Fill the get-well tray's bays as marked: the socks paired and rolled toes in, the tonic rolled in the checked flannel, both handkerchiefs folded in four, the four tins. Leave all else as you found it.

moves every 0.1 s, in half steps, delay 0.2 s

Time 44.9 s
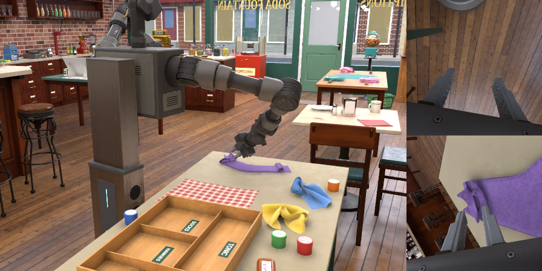C516 R537655712456564563536577447024e579567623 L436609786500600500414500552059e397492794

hold
hold
hold
R498498504495500496500
R496494505486500490505
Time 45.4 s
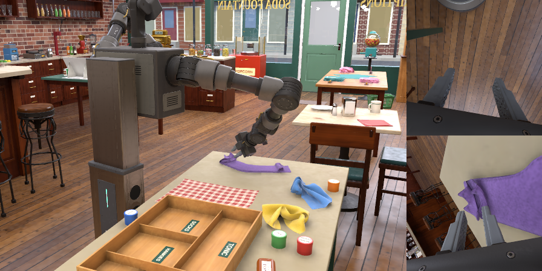C516 R537655711456564563536577447024e579567623 L436609786500600500414500552059e397492794

R494490509478500486500
R494490512473500482508e514474551
R492490513471500479500
R491492511471498479503
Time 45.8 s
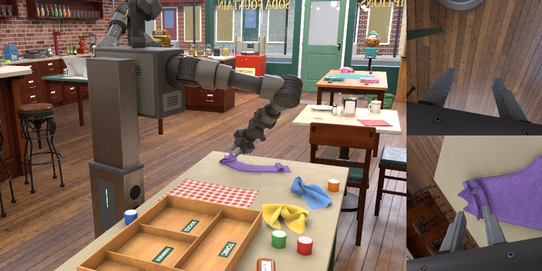C516 R536654713461573555541568439032e580565626 L436609786500600500414500552059e397492794

R492494510471498479500
R494496512471500479503
R492496510471500479500
R491498511469500480500
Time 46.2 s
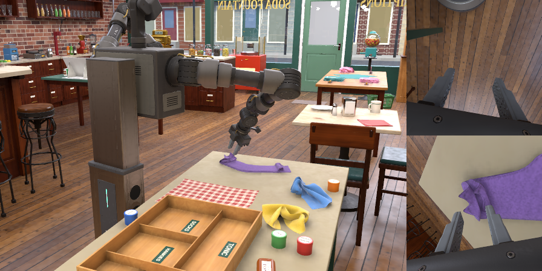C516 R535652715472588539550548428038e583560640 L436609786500600500414500552059e396492794

R491498511468500478500
R491500511470500477503
R491502511471500479500
R492504510471500479500
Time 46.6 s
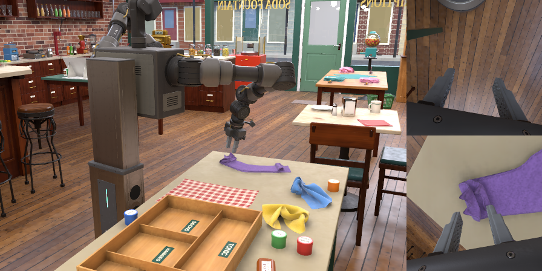C516 R533652718488598517556521420041e580554669 L436609786500600500414500552059e396492794

R491504508469498480500
R491504508469498480503
R491506511471500479500e434488609
R491506511471500479500
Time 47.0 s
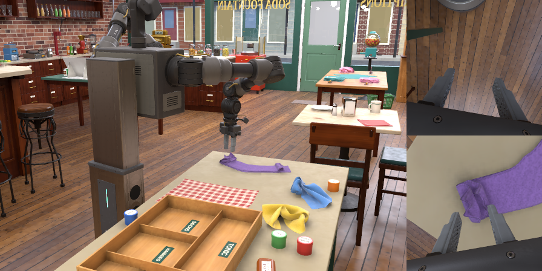C516 R532653719500600499557499418044e574551686 L436609786500600500414500552059e396492794

R490508510471500479500
R488510508471500479500
R490518507474500479500e418514581
R493526507476500483500e420516570
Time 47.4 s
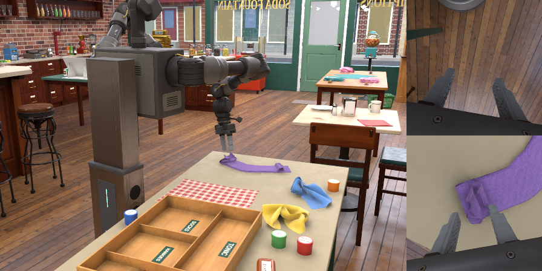C516 R529654722516596476555471422044e557551711 L436609786500600500414500552059e396492794

R502536499486500490500e451520539
R506544488495500496500
R512540482
R510528486
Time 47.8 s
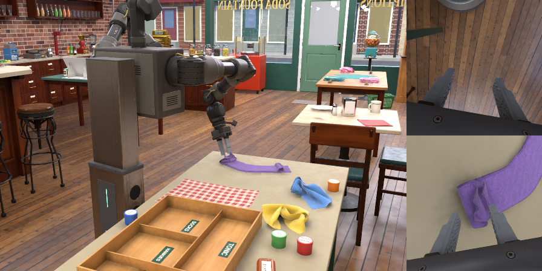C516 R529661722524591465552458426044e546555719 L436609786500600500414500552059e397492794

hold
hold
hold
hold
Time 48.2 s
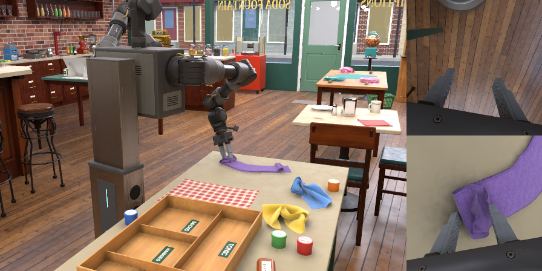C516 R530665720524591465552458426044e547558719 L436609786500600500414500552059e397492794

hold
hold
R502500499500500500497
hold
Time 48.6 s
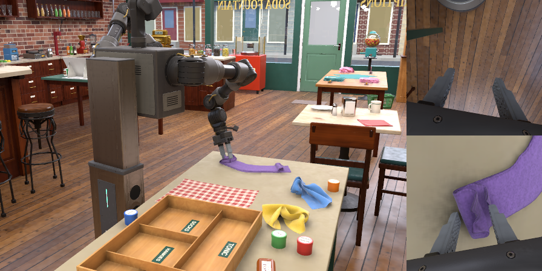C516 R530665720524591465552458426044e547558719 L436609786500600500414500552059e397492794

R501500497500500500497
R501500497
R502500496500500500497
hold
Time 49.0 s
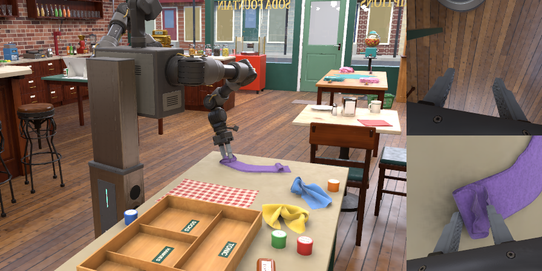C516 R531665719524591465552458426038e547558718 L436609786500600500414500552059e397492794

R502500499500500500497
R502500499
R502500499500500500497
hold
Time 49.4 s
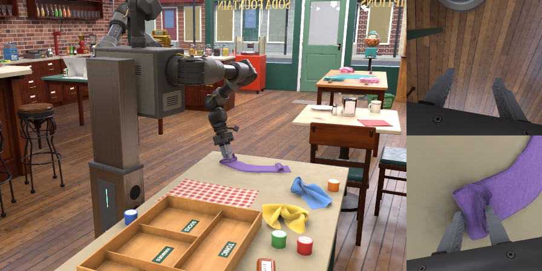C516 R531665719523591465552458426032e547558718 L436609786500600500414500552059e397492794

R500500500500500500497
hold
R499498498500500500497
hold
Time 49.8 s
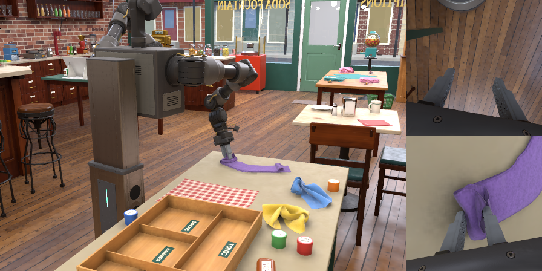C516 R531665719523591465552458426026e547558718 L436609786500600500414500552059e397492794

R500500500500500500497
hold
R500500500500500500497
hold
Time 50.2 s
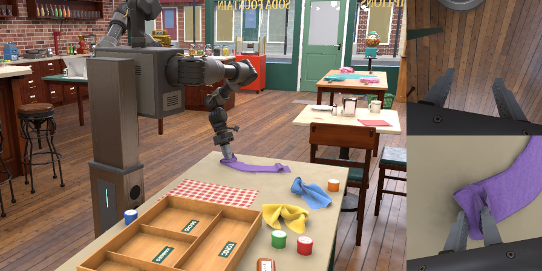C516 R531665719523591465552458426020e548558718 L436609786500600500414500552059e397492794

R500500500500500500497
hold
hold
R498500501503500501514
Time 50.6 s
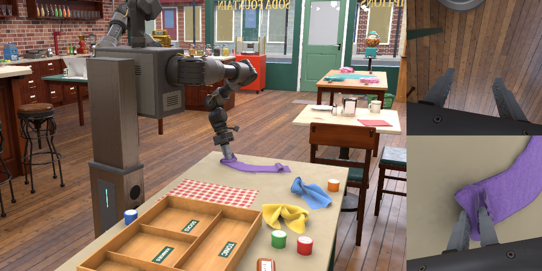C516 R531665719523591465552458426014e548558718 L436609786500600500414500552059e397492794

R498500501505500504500
R498500501509500506517
R498504501514500510500
R499508503518500512500
R500510500515500511500
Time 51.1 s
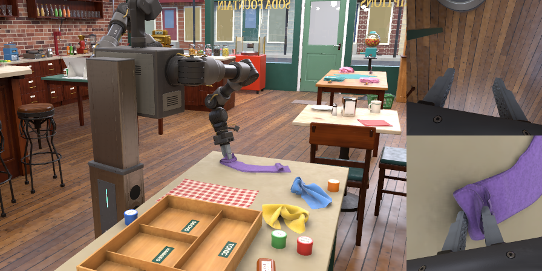C516 R531665719522592468553461424030e549558716 L436609786500600500414500552059e397492794

R500508500510500508500e528512471
R499506498505500504500e518514480
Re505506494
hold
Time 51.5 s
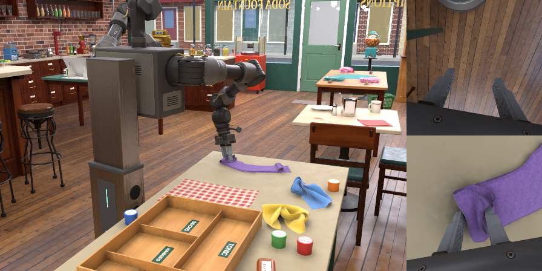C516 R531667720515596478555473421031e556558710 L436609786500600500414500552059e397492794

hold
hold
R501502497500500500491
R502502496498500501481
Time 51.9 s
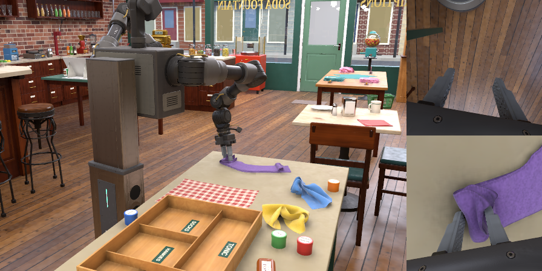C516 R531667720515597479555474421031e557558709 L436609786500600500414500552059e396492794

R504500495
R502498496500500500493 L500500500
R502498496
R502500496
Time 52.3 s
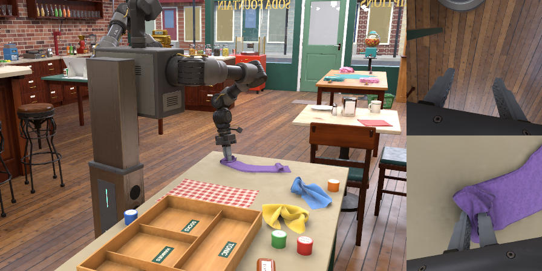C516 R531667719514597479555474421007e558558709 L436609786500600500414500552059e396492794

hold
R501500497500500500497
hold
R500500500500500500506
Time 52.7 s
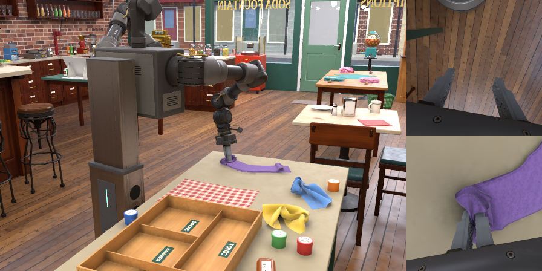C516 R531667718514597479555474421006e558558708 L436609786500600500414500552059e396492794

hold
hold
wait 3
R499496498505500504500
R499492498512500511500e536502458
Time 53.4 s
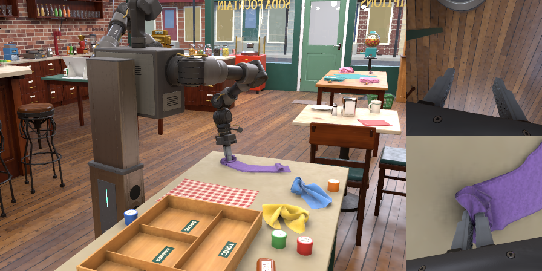C516 R531666718514597479555474421006e558558708 L436609786500600500414500552059e396492794

R502486499520500515500e558506429
R503484498525500519500
R502484496528500519500
R502486496529500521500
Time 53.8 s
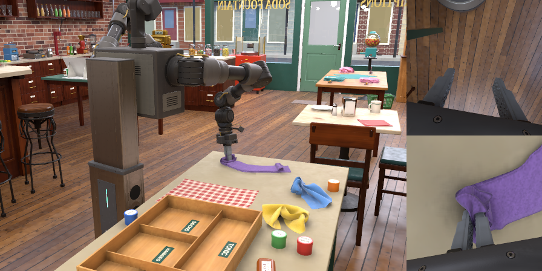C516 R532664718507599488557486419006e567559696 L436609786500600500414500552059e396492794

R501488497529500521500
R502490496529500521500
R502492496529502521500
R504492495529502521500
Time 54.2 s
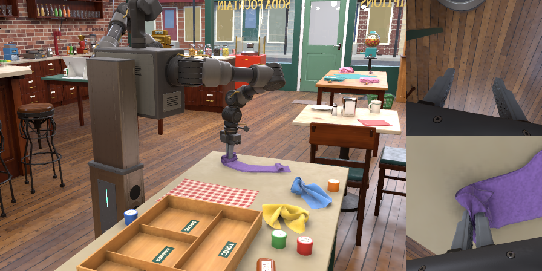C516 R532662718493599509557511419006e577559676 L436609786500600500414500552059e396492794

R504492495529500521500
R504492495529500521500
R504492495529500521500
R505494494529500521500
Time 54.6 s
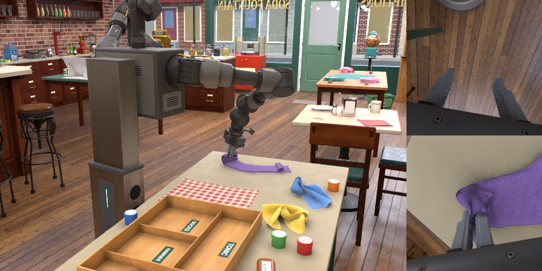C516 R533660717479594529553535423006e582563654 L436609786500600500414500552059e396492794

R507494493529500521500
R508494490529500521500
R508496487531502520500
R510498486531502520500e489512442
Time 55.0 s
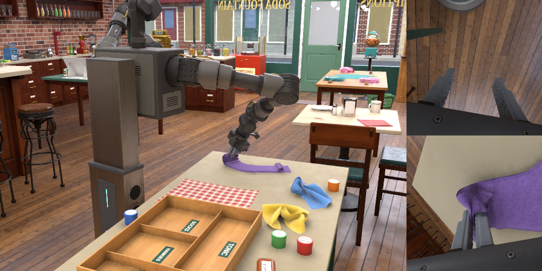C516 R534659715466582546547557432006e581567635 L436609786500600500414500552059e396492794

R511502485529500521500
R513506484528500519500
R510508486523500516500
R506506488515500511500
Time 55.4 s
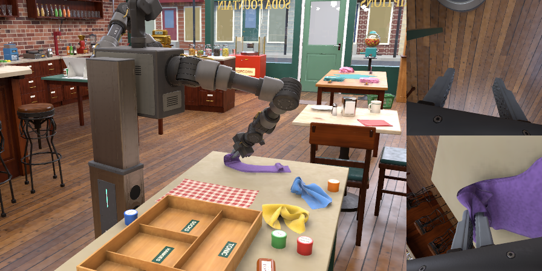C516 R536659713458568560538574444006e580568627 L436609786500600500414500552059e397492794

R503502493509500506500
hold
R500500500
hold
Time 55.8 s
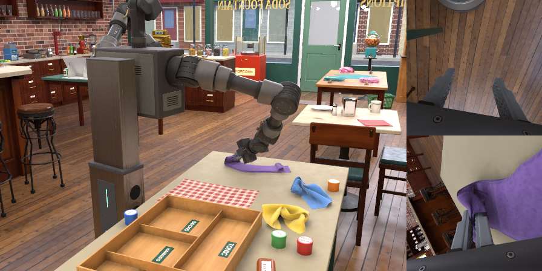C516 R537660710452556568532583454006e578571623 L436609786500600500414500552059e397492794

hold
hold
R499504498497500499500
R501508497495500496500
R502512496491500494500
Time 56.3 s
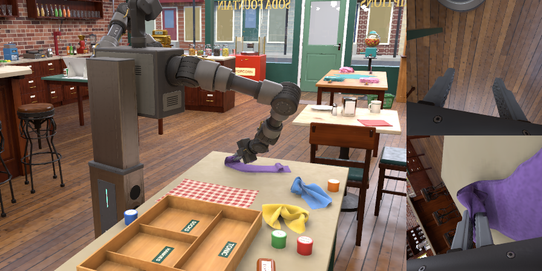C516 R538660710452556568532583454006e578572623 L436609786500600500414500552059e397492794

R502516496490500492500
R502514496490500492500
R502510499494500495500
R502504499496500498500
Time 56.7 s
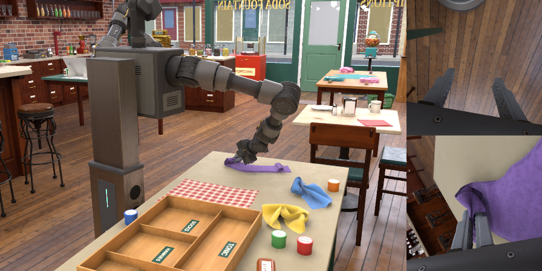C516 R538663709455562564535579449006e578571624 L436609786500600500414500552059e397492794

hold
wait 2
R498498501500500500510
R498494504500500500516
R496492505
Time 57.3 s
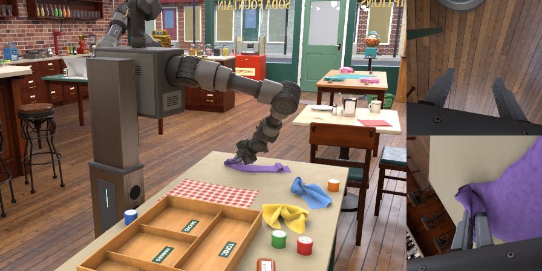C516 R538664709456564563536577447006e579571625 L436609786500600500414500552059e397492794

R496492505
R498494501
R502492496
R508488487
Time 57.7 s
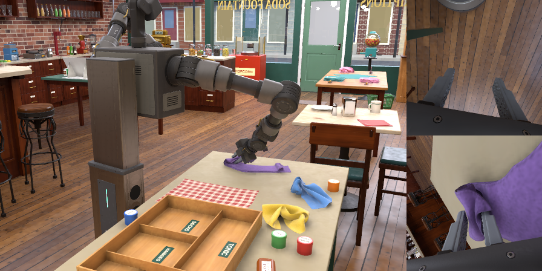C516 R538662710456564563536577447022e579571625 L436609786500600500414500552059e397492794

R512482482
R514478478
R516476477
R514480481
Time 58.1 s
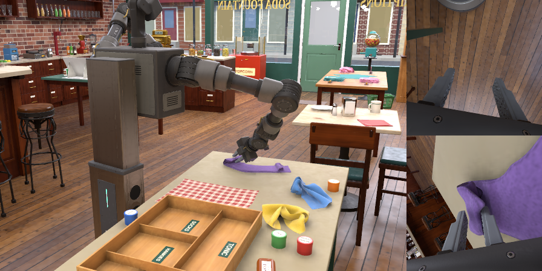C516 R539659707456564563536577447022e579568620 L436609786500600500414500552059e397492794

R510486486
R506492491
hold
hold
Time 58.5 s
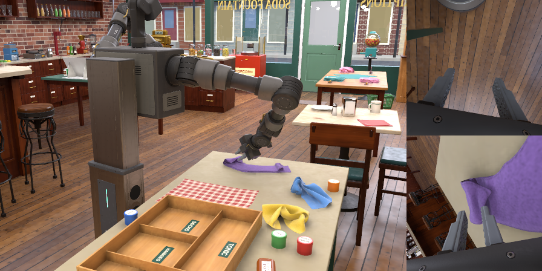C516 R542656704456564563536577447022e578565617 L436609786500600500414500552059e397492794

hold
hold
hold
R499496503495500496509
R498494504487500492525
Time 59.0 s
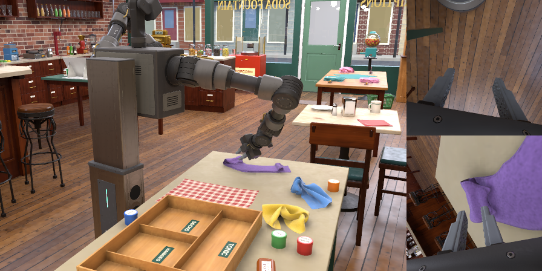C516 R542655704456564563536577447022e578565616 L436609786500600500414500552059e397492794

R496492505481500486500
R497492507476500483534
R496494508472500481500
R496498508472498481514
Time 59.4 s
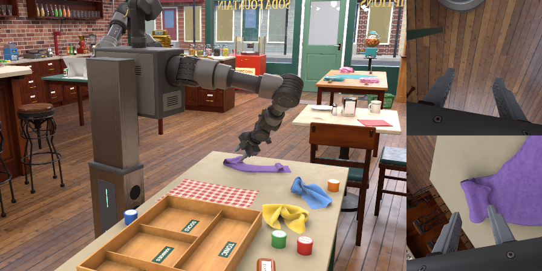C516 R542654704462575555542567438055e579562619 L436609786500600500414500552059e397492794

R496500508472498481500e516486565
R496502508472500481505e515484575
R495504506472500481500e512486584
R495506506475500481504e506486593
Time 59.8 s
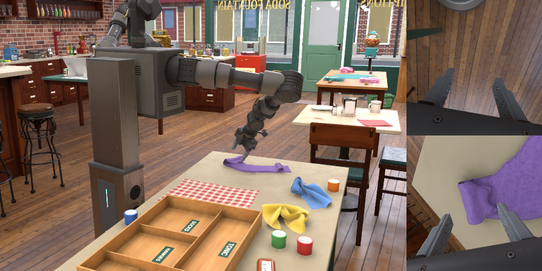C516 R541654706473588538550547427074e582560631 L436609786500600500414500552059e397492794

R496508508475500481500e502486601
R494510509472500481504e497492609
R494516509472498481500e489498614
R492524510473500482500e486502610
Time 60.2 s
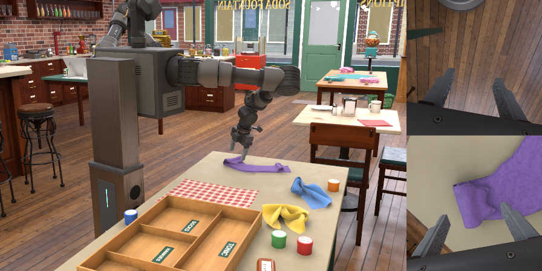C516 R540655708485597521555526420082e583557651 L436609786500600500414500552059e397492794

R494534509482500488500e484514579
R495544506e486526544
R496540501
R497528499
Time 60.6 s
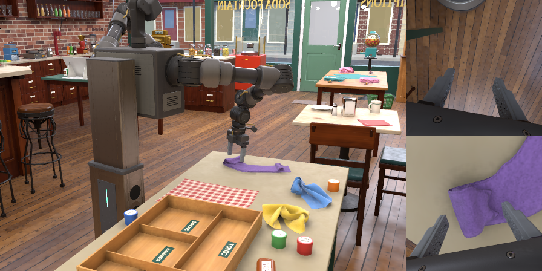C516 R539661710493599508557511418082e581559666 L436609786500600500414500552059e396492794

R500514500
hold
hold
hold
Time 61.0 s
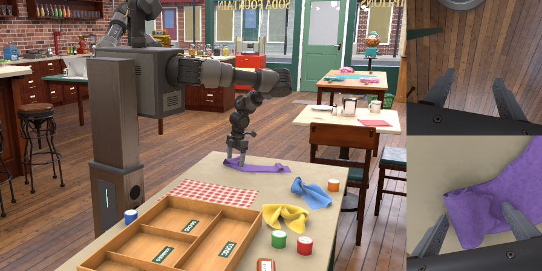C516 R539666710493599508557510418082e579563668 L436609786500600500414500552059e397492794

hold
hold
R497500502501500502491
R495502506503500501482
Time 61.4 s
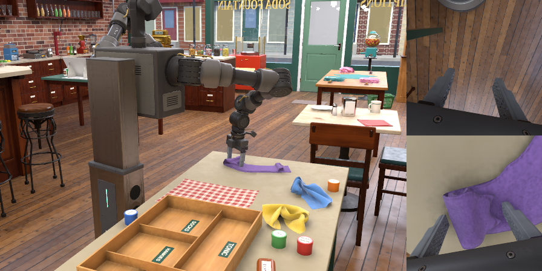C516 R539666710493599508557510418082e579563668 L436609786500600500414500552059e397492794

R495502506
R495502506501500502483
R496502508501500502500
R494502509501500502490
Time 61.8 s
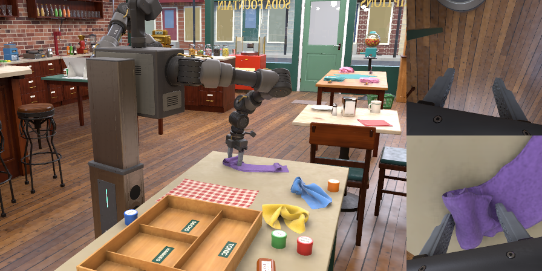C516 R538666711493599509557511418055e579563668 L436609786500600500414500552059e397492794

R494500509503500501500
R493500507503500501490
R495502506
R495502506501500502490
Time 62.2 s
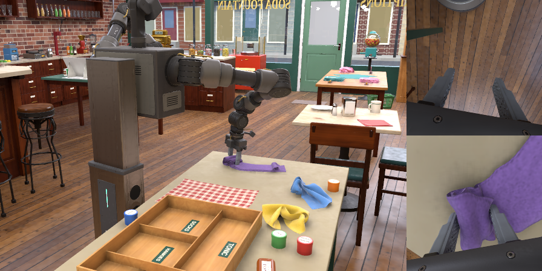C516 R537666712493599510556513418036e579564669 L436609786500600500414500552059e397492794

R496502508501500502490
R496502508
hold
hold
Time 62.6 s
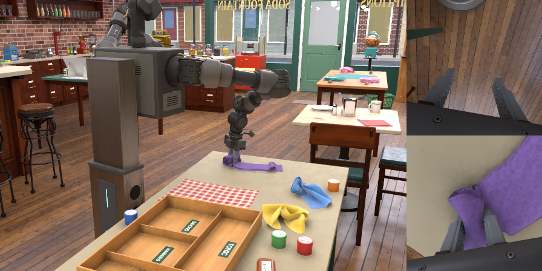C516 R536666714492599511556514419026e579564670 L436609786500600500414500552059e397492794

hold
R500500500501500502503
hold
R500502500500500500497
